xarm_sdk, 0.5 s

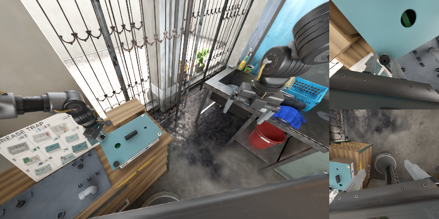R 358 -351 431, 0 0 -100, -58 -81 0, 110. L 513 305 158, 1 0 -100, -95 30 -1, 36. Base. Camera 128 -12 771, 66 -10 -74, -15 -99 0
right.set_servo_cartesian([357.8, -350.8, 430.8, 179.9, 0.2, -35.6])
right.set_gripper_position(850)
left.set_servo_cartesian([512.7, 305.3, 157.8, -179.6, -0.1, -107.7])
left.set_gripper_position(280)
base.move(0.0, 0.0, 0.0)

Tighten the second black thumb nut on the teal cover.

right.set_servo_cartesian([357.8, -350.4, 430.9, 179.9, 0.2, -35.7])
left.set_servo_cartesian([512.5, 306.5, 157.5, -179.9, -0.3, -43.8])
base.move(0.0, 0.1, 0.0)
